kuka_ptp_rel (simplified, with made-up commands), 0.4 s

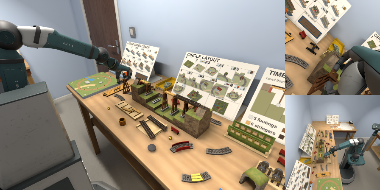R joints 82 3 116 20 1, 148 -503 154, 1 -6 -100, 13 -99 6, 17, tips 17 24 106, 17 68 108, 7 45 63. Torso joints 537. Base. Camera -647 -150 562, 74 -44 -51, -54 -84 -7

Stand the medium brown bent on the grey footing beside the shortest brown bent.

PTP_REL {A1 -0.22, A2 0.04, A3 -0.02, A4 -0.01, A5 0.10}
GRIP(1.9)
SET_base({forward -81.2, left 0.0, turn_left 0.00})
